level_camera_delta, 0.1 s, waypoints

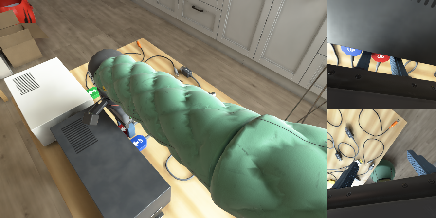R -85 280 778, 0 100 0, 9 0 100, 110. L -114 499 362, 1 100 2, -66 0 75, 39. Camera 556, -1 76 65, 100 2 0

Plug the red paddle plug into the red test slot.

R500500500 L493500494499500501462
